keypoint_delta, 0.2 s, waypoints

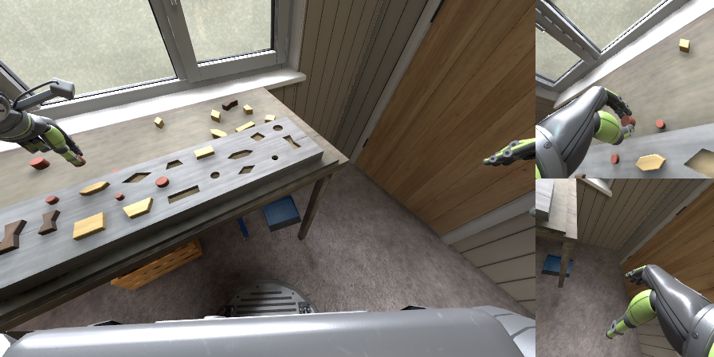R 459 264 202, 0 100 1, 12 -1 99, 96, tips 15 -12 123, 21 106 124, 4 106 125, -13 107 122, -28 104 102. L -481 311 321, -2 100 0, 69 2 -72, 16, tips 15 -31 124, 23 -61 125, 6 -63 125, -10 -43 56, -22 -42 51. Base. Head -2 51. Camera 425, 0 78 63, 100 0 0

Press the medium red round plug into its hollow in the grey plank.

R499500500501500501501500501 L619502497493500509512500489t501485495i499506498m500508497r500500500l501501501 B500500500
